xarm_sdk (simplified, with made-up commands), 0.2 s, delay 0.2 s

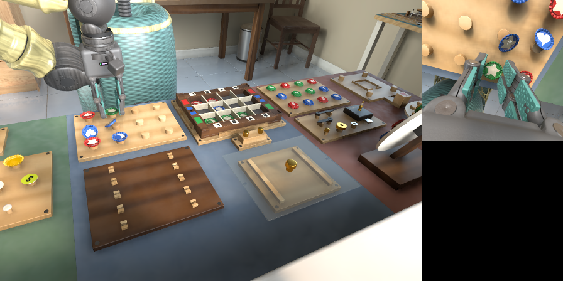R 434 -121 31, 0 0 -100, 0 -100 0, 30. Camera 1049 -156 381, -70 37 -61, 41 91 7
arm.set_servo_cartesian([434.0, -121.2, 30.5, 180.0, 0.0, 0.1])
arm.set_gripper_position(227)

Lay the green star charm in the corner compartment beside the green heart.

arm.set_servo_cartesian([433.8, -120.6, 34.9, 180.0, 0.0, 0.1])
arm.set_gripper_position(184)
